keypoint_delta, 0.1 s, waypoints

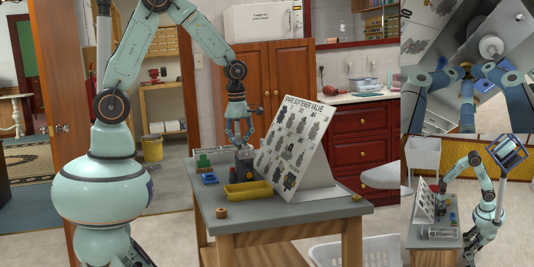R 111 322 1407, 0 100 0, -95 0 -33, 11, tips 0 -12 145, 13 7 146, -12 7 146. Base. Camera 449, -2 19 98, 100 9 0

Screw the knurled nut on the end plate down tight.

R501495501489500496510500503t500504497i491495494m509495494 B500500500
